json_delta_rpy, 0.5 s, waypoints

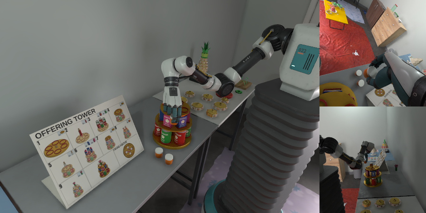R 560 -225 228, 1 0 -100, 46 89 0, 29, tips 15 23 124, 24 68 126, 6 67 126, -10 42 56, -22 41 51. Base. Camera 1057 351 721, -51 -70 -50, -83 55 6

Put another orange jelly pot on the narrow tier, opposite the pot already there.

{"arm": {"position": {"x": -84.2, "y": -81.2, "z": 45.7}, "rotation": {"roll": 0.4, "pitch": 0.5, "yaw": 4.6}, "grip": 0.16, "thumb": {"thumb_x": 2.0, "thumb_y": 11.0, "thumb_z": -2.0}, "index": {"index_x": -0.8, "index_y": -5.5, "index_z": -1.4}, "middle": {"middle_x": -0.2, "middle_y": -5.7, "middle_z": -2.4}, "ring": {"ring_x": 0.0, "ring_y": 1.0, "ring_z": 0.0}, "little": {"little_x": 0.6, "little_y": -0.4, "little_z": 0.2}}, "base": {"forward": 0.5, "left": 0.0, "turn_left": 0.0}}
